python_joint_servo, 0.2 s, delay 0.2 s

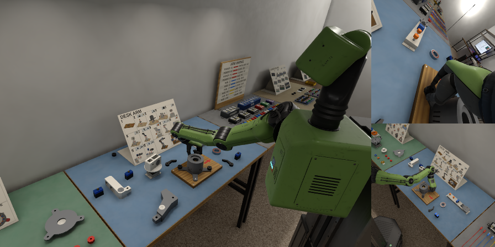R joints 34 36 41 -106 109, 393 -549 42, -12 16 -98, -78 -63 -1, 12, tips 15 27 125, 16 64 126, 7 44 73, -10 41 65. Torso joints 772. Base. Camera 312 532 826, 12 -88 -46, -98 -16 6
arm.servo_j([0.586, 0.625, 0.723, -1.858, 1.898])
arm.gripper.move(0.012)
arm.move_thumb(0.015, 0.027, 0.125)
arm.move_index(0.016, 0.064, 0.126)
arm.move_middle(0.007, 0.044, 0.073)
arm.move_ring(-0.010, 0.041, 0.065)
torso.move(0.772)
base.move(0.000, 0.000, 0.000)

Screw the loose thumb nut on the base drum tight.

arm.servo_j([0.584, 0.626, 0.726, -1.860, 1.899])
arm.gripper.move(0.014)
arm.move_thumb(0.002, 0.027, 0.125)
arm.move_index(0.029, 0.063, 0.126)
arm.move_middle(0.007, 0.044, 0.072)
